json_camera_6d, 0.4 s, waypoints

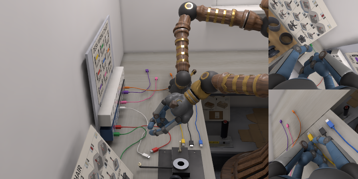R 267 13 1832, 7 24 97, 2 97 -24, 0, tips 0 26 137, 10 0 176, 0 -25 95, -11 0 177. L 70 151 1191, -73 63 25, -67 -61 -43, 0, tips 0 -26 137, 17 0 178, 0 26 95, -18 0 179. Base. Camera 962, -6 -87 -49
{"right": {"position": [0.267, 0.013, 1.832], "rotation": [0.997, -0.033, -0.065, 0.016, 0.971, -0.239], "gripper": 0.000, "thumb": [0.000, 0.026, 0.137], "index": [0.010, 0.000, 0.176], "middle": [0.000, -0.025, 0.095], "ring": [-0.011, 0.000, 0.177]}, "left": {"position": [0.070, 0.151, 1.191], "rotation": [0.124, 0.480, -0.868, -0.668, -0.607, -0.431], "gripper": 0.000, "thumb": [0.000, -0.026, 0.137], "index": [0.017, 0.000, 0.178], "middle": [0.000, 0.026, 0.095], "ring": [-0.018, 0.000, 0.179]}, "base": [0.000, 0.000, 0.000]}

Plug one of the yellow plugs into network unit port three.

{"right": {"position": [0.219, 0.019, 1.767], "rotation": [0.971, -0.161, 0.178, 0.200, 0.954, -0.225], "gripper": 0.000, "thumb": [0.000, 0.035, 0.121], "index": [-0.010, 0.001, 0.162], "middle": [0.000, -0.025, 0.110], "ring": [0.007, -0.001, 0.164]}, "left": {"position": [0.070, 0.152, 1.192], "rotation": [0.125, 0.480, -0.868, -0.669, -0.605, -0.431], "gripper": 0.000, "thumb": [0.000, -0.034, 0.122], "index": [0.018, 0.000, 0.178], "middle": [0.000, 0.025, 0.110], "ring": [-0.017, 0.000, 0.179]}, "base": [0.000, 0.000, 0.000]}
